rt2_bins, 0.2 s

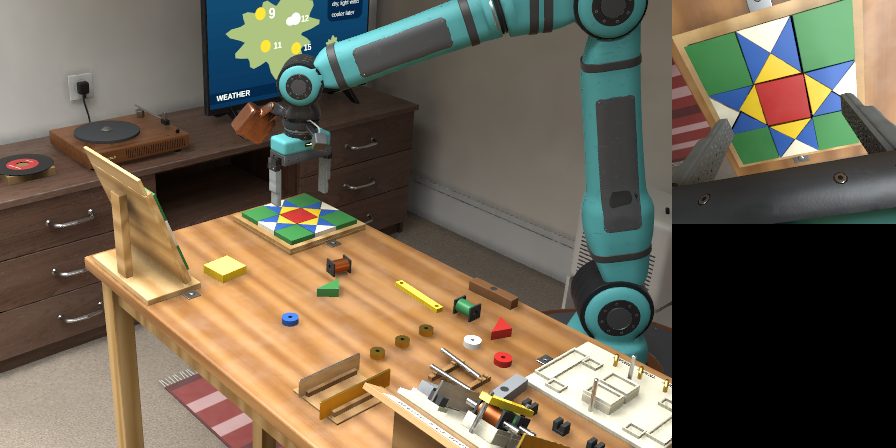R 557 -388 72, 0 0 -100, 99 10 0, 104. Base. Camera 1343 897 702, -51 -75 -42, -83 55 3

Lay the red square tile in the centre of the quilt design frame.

0 127 139 160 128 128 128 0 128 128 128
